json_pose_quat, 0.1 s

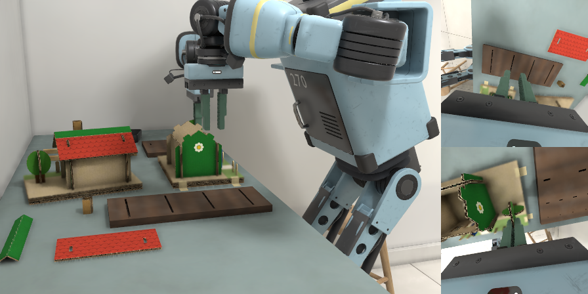R 390 -149 106, 0 -1 -100, -1 -100 1, 3. L 456 273 186, -1 0 -100, 100 1 -1, 20. Base. Camera 695 1144 361, -27 -93 -24, -96 28 1
{"right": {"position": [0.390, -0.149, 0.106], "rotation": [0.003, 1.000, -0.003, 0.002], "gripper": 0.003}, "left": {"position": [0.456, 0.273, 0.186], "rotation": [0.003, -0.705, -0.709, 0.003], "gripper": 0.020}, "base": [0.000, 0.000, 0.000]}

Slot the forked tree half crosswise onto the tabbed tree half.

{"right": {"position": [0.390, -0.149, 0.101], "gripper": 0.001}}
